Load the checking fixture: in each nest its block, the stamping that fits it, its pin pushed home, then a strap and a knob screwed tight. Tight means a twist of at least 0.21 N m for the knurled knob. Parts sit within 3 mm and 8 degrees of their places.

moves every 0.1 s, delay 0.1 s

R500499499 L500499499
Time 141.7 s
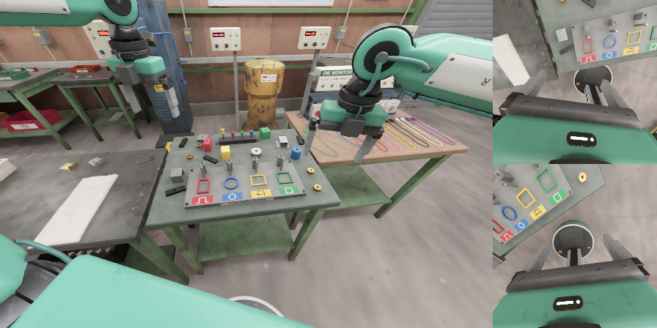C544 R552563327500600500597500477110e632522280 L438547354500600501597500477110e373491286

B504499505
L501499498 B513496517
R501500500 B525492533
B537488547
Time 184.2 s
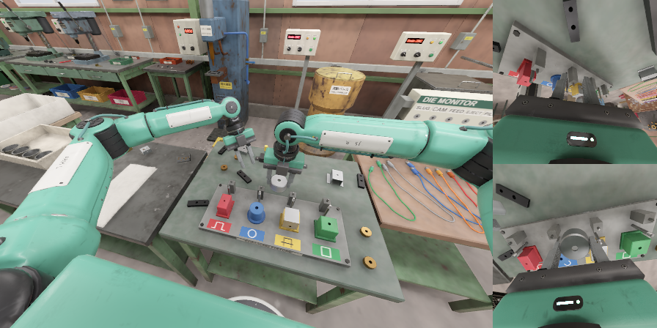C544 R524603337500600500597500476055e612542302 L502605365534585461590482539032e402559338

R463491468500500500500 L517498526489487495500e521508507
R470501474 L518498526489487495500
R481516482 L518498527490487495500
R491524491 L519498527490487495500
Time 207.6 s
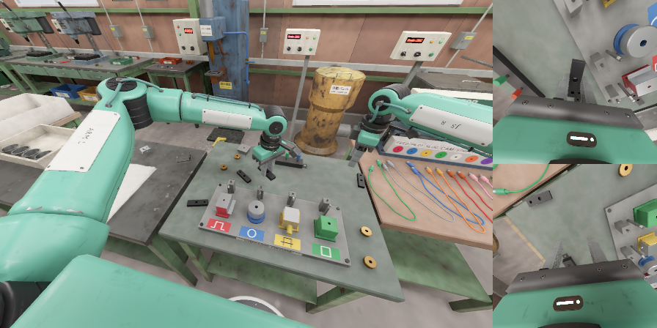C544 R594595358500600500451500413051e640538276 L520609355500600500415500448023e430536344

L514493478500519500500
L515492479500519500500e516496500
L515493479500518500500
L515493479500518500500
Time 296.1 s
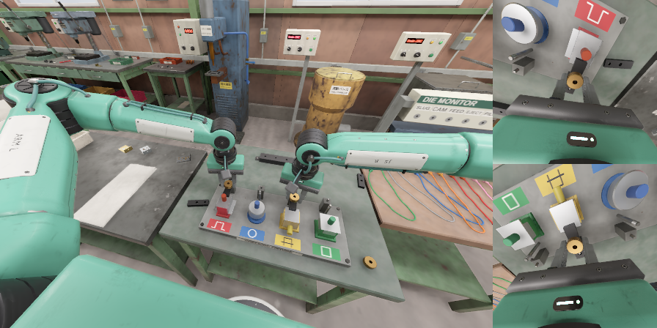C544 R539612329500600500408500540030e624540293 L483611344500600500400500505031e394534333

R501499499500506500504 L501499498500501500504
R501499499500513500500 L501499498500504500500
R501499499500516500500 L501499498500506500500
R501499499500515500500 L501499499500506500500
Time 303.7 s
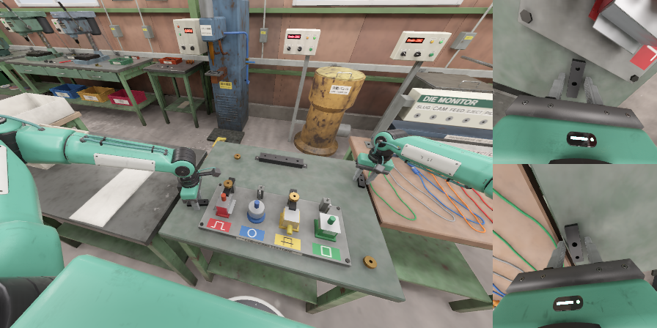C544 R626634368500600500407500537039e641556278 L452634339500600500506500400040e369544316

hold
hold
hold
hold
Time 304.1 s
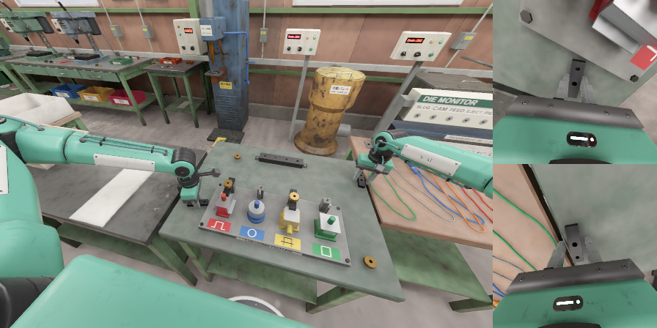C544 R626634367500600500407500537036e641556278 L452634339500600500506500400023e369544316

hold
hold
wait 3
R496487497 L499494499
R491476493 L500488499
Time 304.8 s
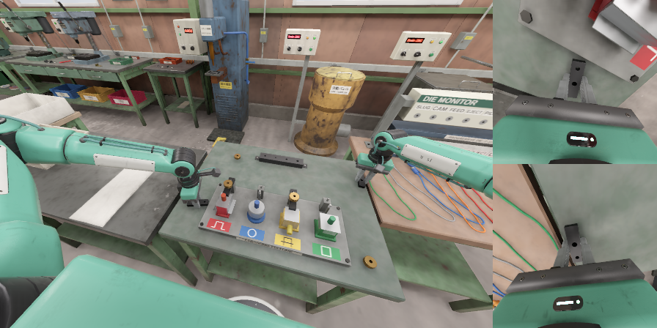C544 R625634367500600499407500537022e641555277 L452633339500600500506500400023e368544315

R478473483501499500500 L500477499e500489498
R466477472500497500500 L500467499
R461479468500497500500 L501462499500499500500
R460480468500497500500 L503462499500498500500
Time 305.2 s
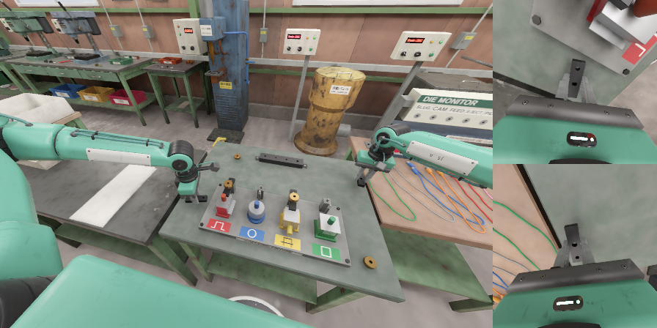C544 R616625361501600500407500536022e644551273 L452625339500600500506500400023e367541314

R459480468499497501500 L508465499500496500500
R459480469499497501500 L511469499499493501500
R460480469500497500500e501489497 L515475499500490501500e514484510
R460480468500497500500e499488499 L519480499500489500500e517484512
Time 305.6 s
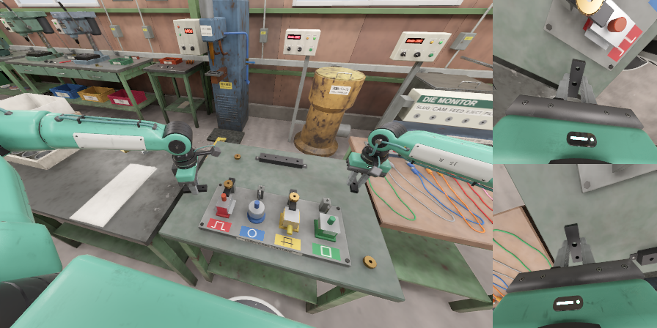C544 R599617347500600500405500531022e647547268 L455610339500600500513500401023e368536313

R459480468e498489502 L523485498500487500500e520487515
R459480468499498501500e496490505 L526489498500484500500e524489518
R459481468499497500500 L528493498500482500500e526489519
R461483470500497500500 L529495498500482500500e528490519
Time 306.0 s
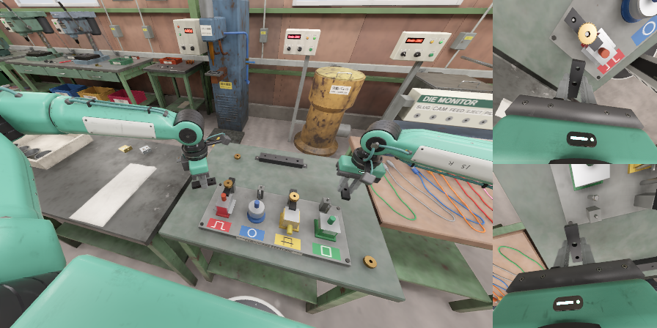C544 R579607332500600500404500527022e646540268 L467603339499600500536500407023e379528322

R469492476500497500500 L530496498500482500500e529490518
R479501484 L530496498500481500500e531490517
R490504491 L530495498500481500500e530491515
L530495498501482499500e529491513
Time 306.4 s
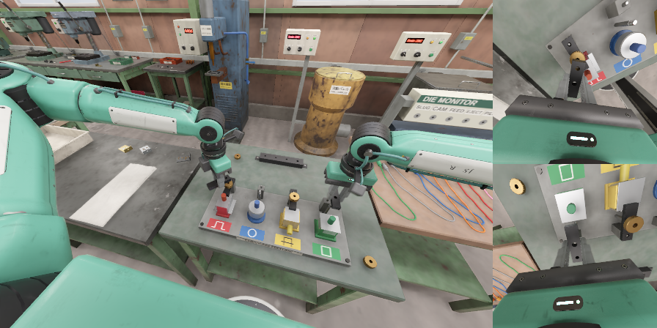C544 R568605324501600501403501524022e644539271 L478602339499600499558500419023e389524327

R499499499 L530495498501482499500
L529494498500482500500
L529495498500481500500
L530496498500481500500
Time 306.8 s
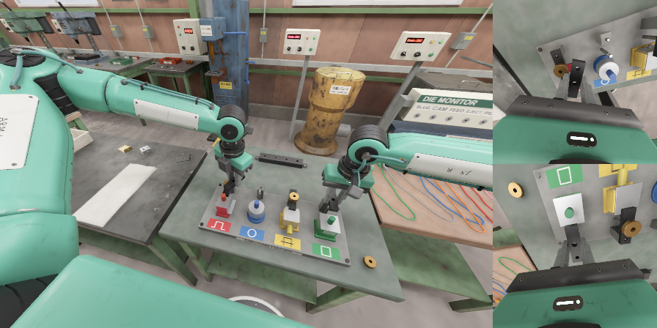C544 R567606323500600500403500524022e644539271 L493600338499600500580500441023e405520334

L530495498500482500500
L529495498500482500500e531492506
L527499498501483500500e530493505
L523503498501485500500e526497505
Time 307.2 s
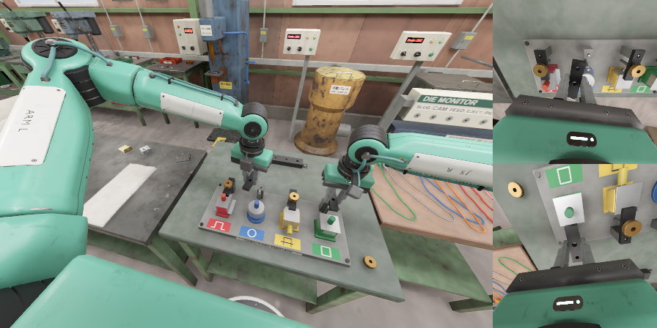C544 R567606323500600500403500524022e644539271 L506598338499600499594501466023e419516337

L514512499500491499500
L504519499
L499514499
hold
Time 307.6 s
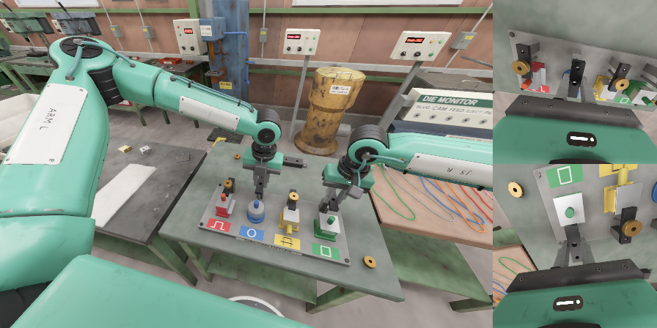C544 R567606323500600500403500524022e644539271 L511605338500600499597500476023e424519339

hold
hold
hold
hold
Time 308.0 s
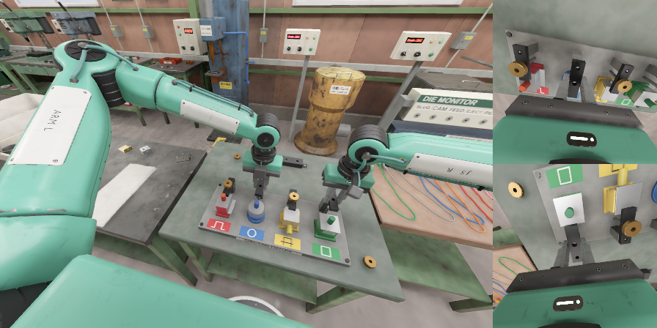C544 R567606323500600500403500524022e644539271 L511605338500600500597500476023e424519339

L498499500
hold
hold
L499498499
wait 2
R499500499 L499500499
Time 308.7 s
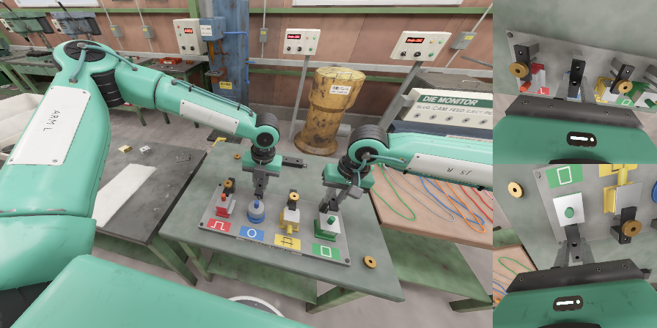C544 R567606323500600500403500524022e644539271 L511605338500600500597500476023e423519339

R499501498 L499501499
R499504498 L499504498501499500500
R500506498 L500506498
R500509498 L500509498
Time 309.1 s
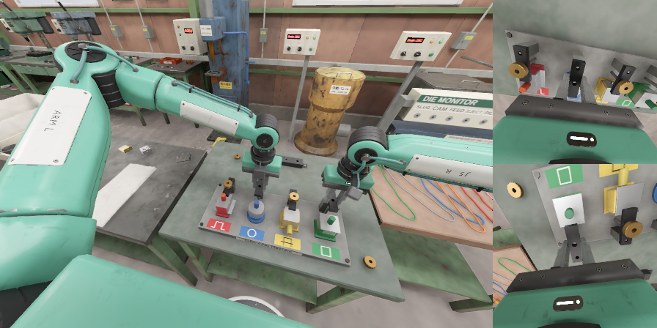C544 R567607323500600500403500524022e644540271 L511606338500600500597500477023e423520339

R499512498500499500500 L499511499
R499513499 L499512499
R499511499500500500500 L499511499
R499507499 L499508499e503504502
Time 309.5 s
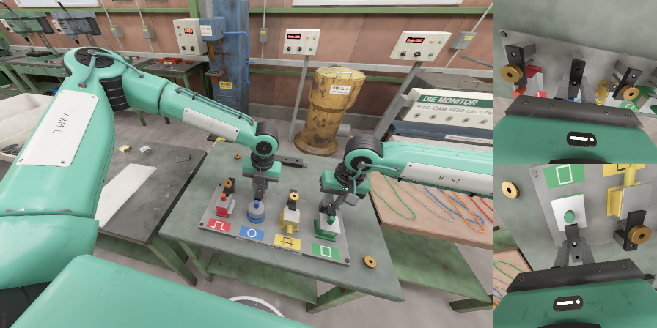C544 R567613323500600500403500523022e644543272 L511612337500600500597500477023e425523340

R499504499 L499504499e503501501
R499501499 L499501499
hold
hold
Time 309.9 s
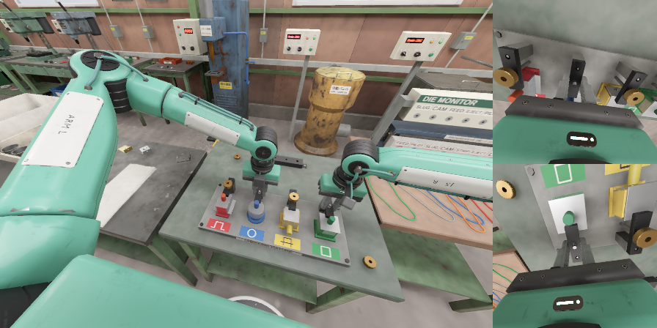C544 R567616323500600500403500524022e644544272 L511615338500600501597500477023e425524340

R500499499500500500510 L499500499500500500510
hold
hold
R499499500
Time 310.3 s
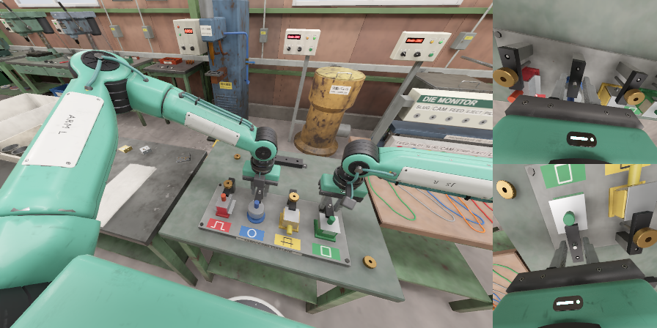C544 R567615322500600500403500524032e644544272 L511615338500600501597500477033e425524340

R499498500 L499497499
R499492499 L499489499
R499484499 L499481501
R499473498500499500500 L495481512500497500500
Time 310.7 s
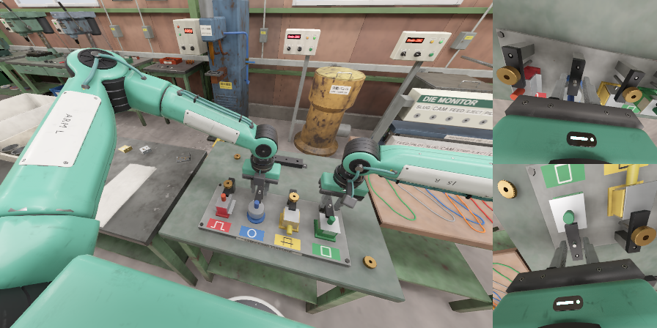C544 R567612323500600500403500524032e644543272 L511611338500600500597500477033e424522340

R500467498500498500500 L491488525500494500514
R501470497500495500500 L487499537500491500500e489504499
R502479495500492500500e501489495 L484509546500488500500e491510501
R503489493500488500500 L483513549500488500500e492514503
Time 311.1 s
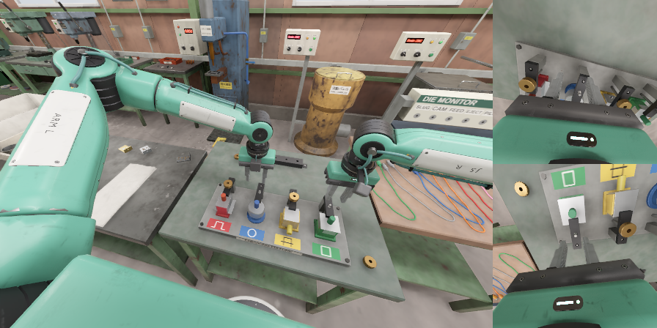C544 R568600322500600500401500516032e645537269 L506609353500600500599500490047e419523339

R504497492500484500500 L482514549500488500500e495516504
R505502490500482500500 L482513549501488500500e497516504
R506504490500482500500 L483513549501487500500e500515504
R506505490500482500500 L483513549501487500500e504516505
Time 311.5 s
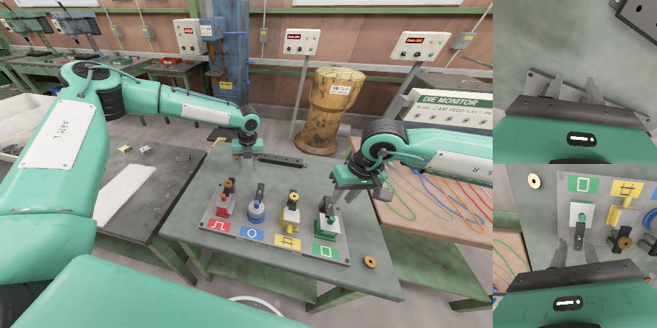C544 R570600318500600500400500494032e646537267 L499615372500600500600500506047e417528340

R505506490500482500514 L483513549501488500500e508517506
R505506490500482500500 L484513548500488500500e511518506
R505505490500481500500 L485512545500489500500
R505505490500481500500 L487510538501491500500
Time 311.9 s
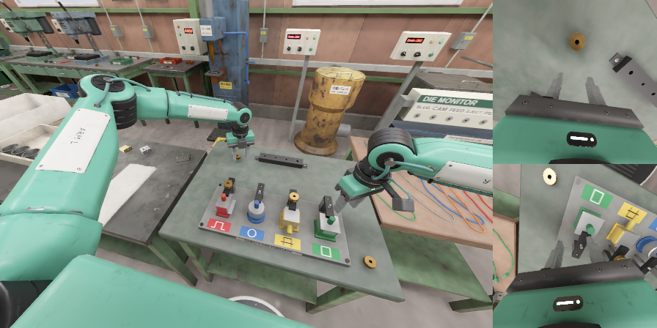C544 R572603314500600500406500467046e649540263 L492621394500600499597500525047e420535342

R506505490500482500500 L490508530501492500500
R505505490500482500500 L493505520501495500500
R505505490500482500500 L496502512501497500500
R505505490500482500500 L498500505
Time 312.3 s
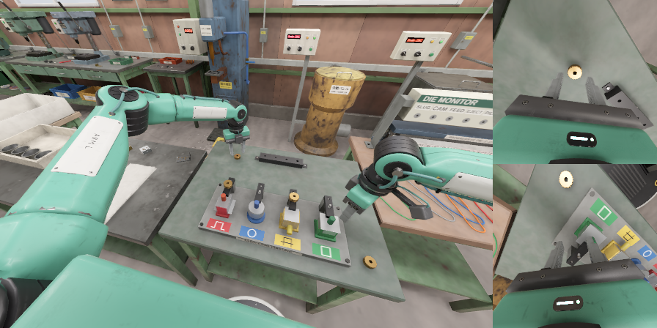C544 R575606310500600500421500439046e652543257 L487624406500600500594500535047e424541344

R505505490500482500500
R506505490500482500500
R505505490500482500500e503501492
R505506490500482500500
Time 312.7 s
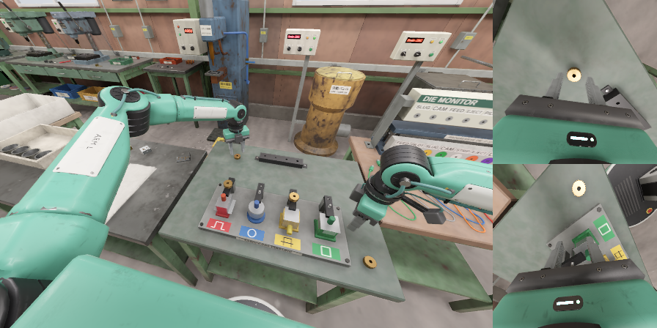C544 R578608306500600500438500421046e654544254 L487625407500600500594500535047e424542344

R505505491500481500500
R506505490500481500500
R506505490500482500500
R505506490500482500500
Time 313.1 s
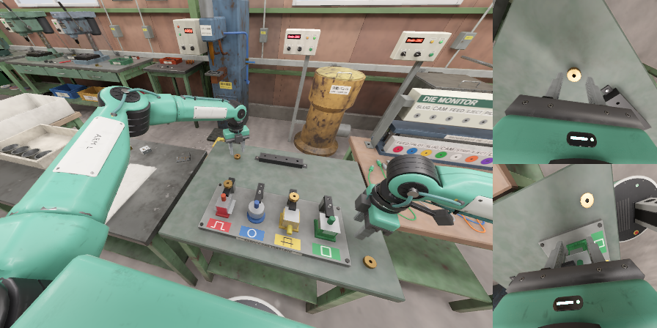C544 R580611302500600500466500406046e656546248 L487625407500600500594500535047e424542344

R505506490500482499500
R505505490500482499500
R505505491500482500500
R505505491500482500500e503500491
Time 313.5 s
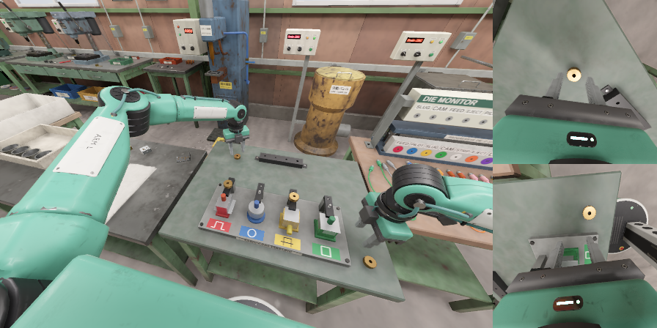C544 R583614298500600500494500400046e658548243 L487625407500600500594500535047e424542344

R505505490500482500500
R505505490500481500500
R505506490500481500500
R505505490500482500500
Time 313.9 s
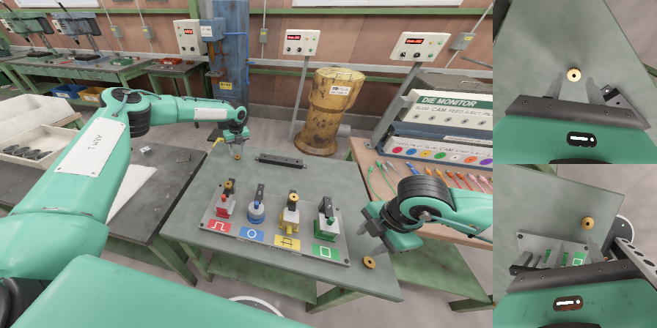C544 R586618294500600500522500403046e659550238 L487626407500600500594500535047e424542344

R505505490500482500500
R505505490500482500500
R505505490500482500500
R505505491500482500500
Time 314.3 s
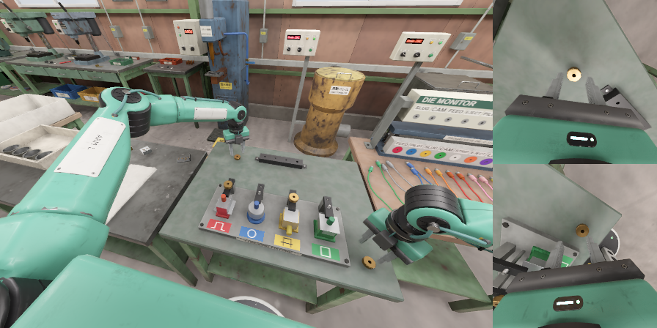C544 R588620291500600500545500411046e660551234 L487626407500600500594500535047e424542344

R505506491500482500500
R504511492500486500500
R502515494500491500500
R500510497
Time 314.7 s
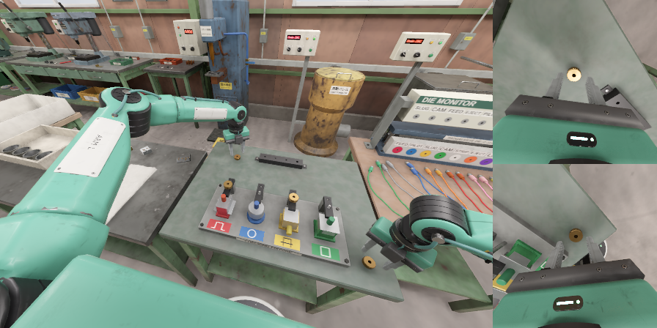C544 R590625287500600500565500424046e661553229 L487626407500600500594500535047e424542344

R500502499500499500500
hold
hold
R499504500 L499503498
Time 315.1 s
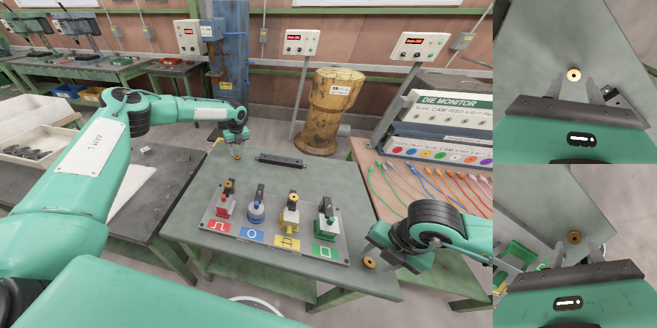C544 R590626287500600500567500425046e661554228 L487626407500600500594500535047e424542344

R499509500 L498508498
R499513499 L498513498
R500514499 L498515498
R500512499 L499512498
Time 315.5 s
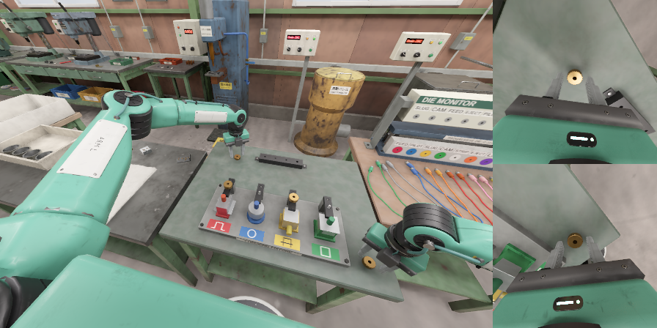C544 R590631287500600500566500425046e661555229 L487630407500600500594500535047e424544345

R499507500 L499507499
R499503499 L499503499
hold
hold
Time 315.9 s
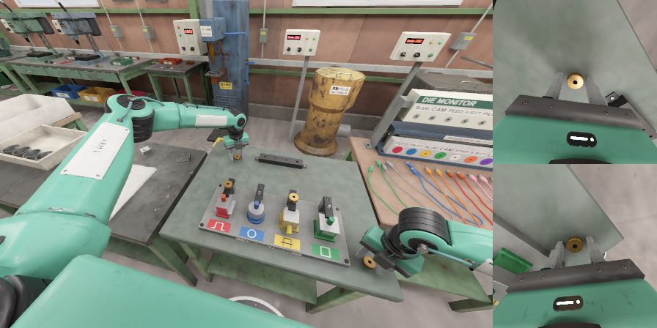C544 R590634287500600500566500425046e660557230 L487633406500600500594500535047e424547345

R499499500501500500460 L499499499500500500460
R499499500500500500460 L499499499500500500460
R499499499500500499460 L500499499500500500464
R499499499500500499490
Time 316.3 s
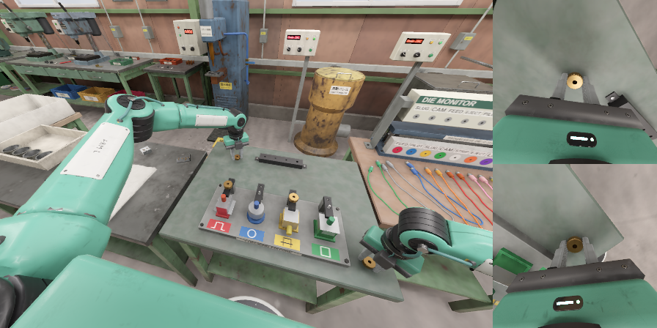C544 R590634287500600500566500425030e660557230 L487633407500600500594500535030e424547345

R499499499500500500490
R500499499500500500490
hold
hold
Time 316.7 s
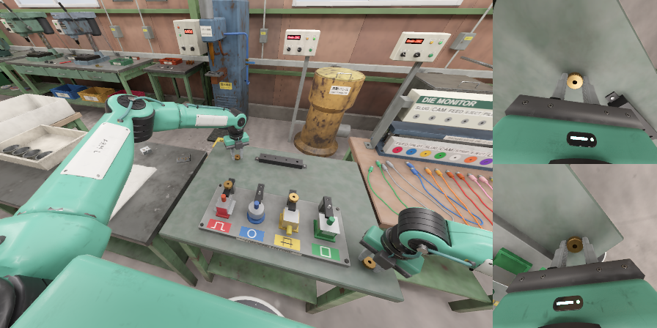C544 R590634287500600500566500425030e660557230 L487633406500600500594500535030e424547345

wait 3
R499489500 L500488495
R497478502500499500500 L503476489500499500500
R491471510500494500500 L508473474500497500500e492479496
R485468520500489500500 L512478458500496500500e490477495
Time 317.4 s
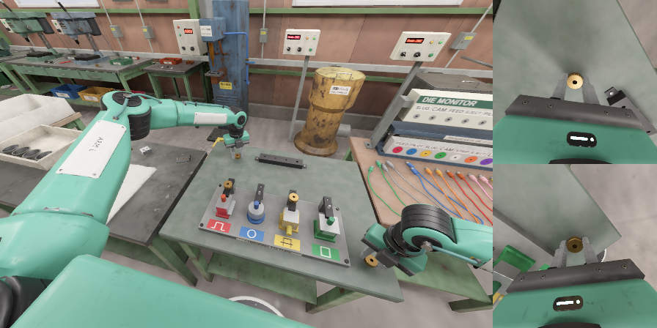C544 R590628288500600500568500426030e660554231 L488627403500600500593500536030e422541344

R480469529500486500500 L514481452500495500500e490477494
R476470533500484500500 L515481451499495500500e495479495
R475471534500482500500 L515480451499495500500e496481495
R475471535501482500500 L515480451500495500500e498482495
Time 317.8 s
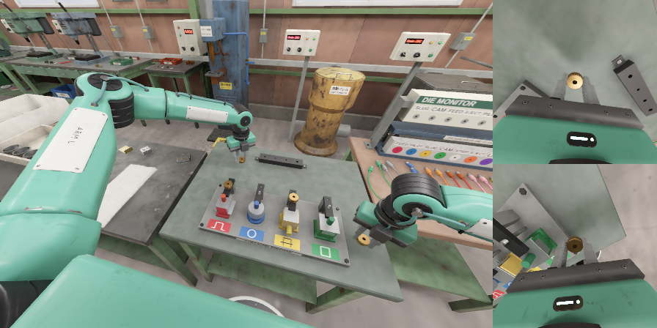C544 R581615301500600500582500443030e655549250 L495619383499600500591500543030e418531341

R476471534501483500500e481483541 L515481450500495500500e501482495
R476472533500483500500e480483539 L516480450499495500500e504483496
R478478531500485500500e480488534 L516480451499495499500e506483496
R481487526501487500500 L516481451500495499500e509482496
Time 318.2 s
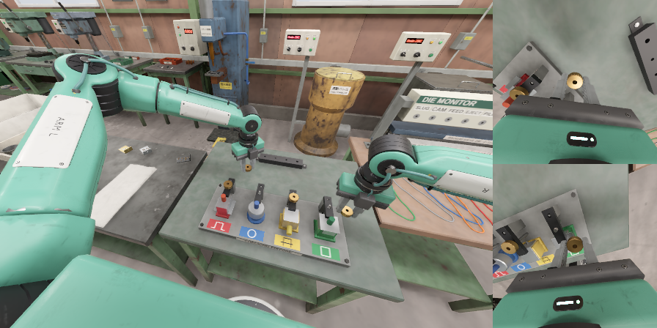C544 R571603316500600499594500467030e647542267 L502611361500600500587500549030e418522339

R489503515501492500500 L516481450500495500500e512482496
R496514505 L516482452500496500500e514483496
R500512499 L512493463499497500500
R500504498 L508502475499498500500
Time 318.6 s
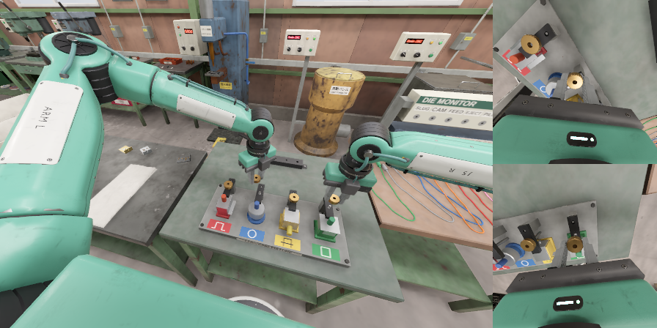C544 R567605322500600500597500476030e644542271 L509604343500600501584499555030e422515337

L503504488
R499499500 L500501496
hold
hold
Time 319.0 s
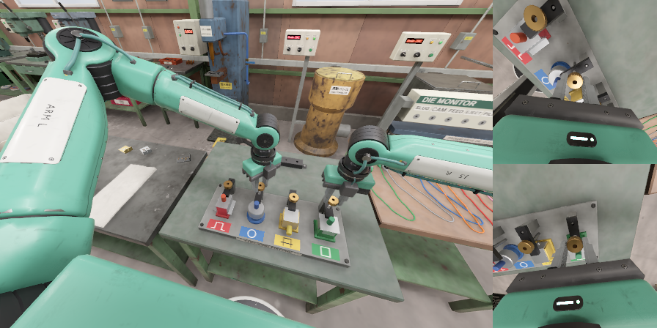C544 R567606322500600500597500476030e644543271 L511605336500600500583500556030e425515337

R500500499 L499500499
R500501499 L499502499
R499503499 L499504499
R499504499 L499505499501500500500
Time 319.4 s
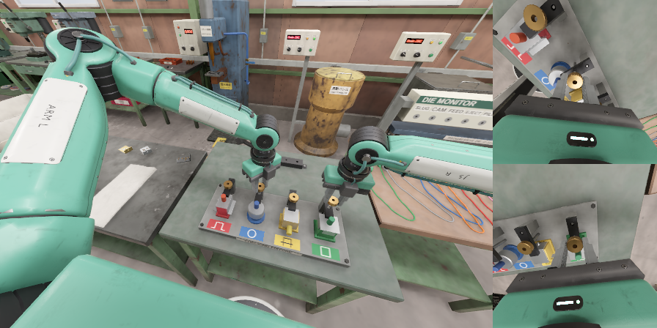C544 R567607322500600500597500476030e644544271 L511606336500600500583500556030e425515337

R499506499 L500506499
R499507499 L500508499
R499507499 L499507499
R500505499 L499504499
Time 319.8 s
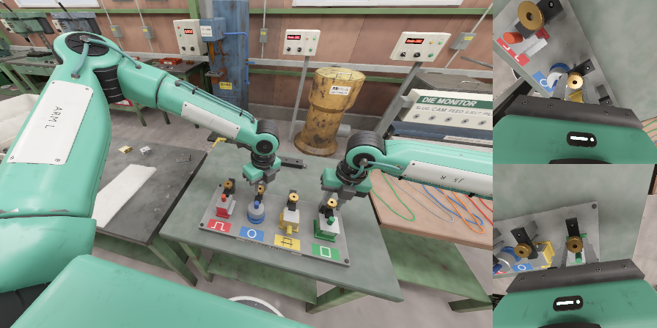C544 R567610322500600500597500476030e644545272 L511610336500600501583500556030e426517338

hold
hold
R499499499 L499499499
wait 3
R499500499500513500506 L499500499500513500506
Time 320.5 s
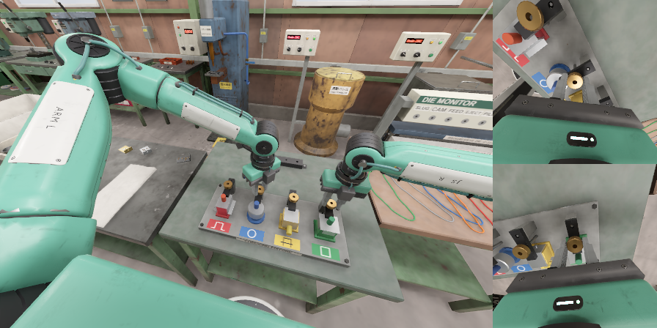C544 R567610322500600500597500476030e644545272 L511610336500600501583500556030e426517338

R499500499500527500500 L499501499500527500500
R499501499500539500500 L500502499500539500500e499510504
R499501499500547500500 L500502499500547500500
R499501499500550500500 L500502499500551500500e497512504
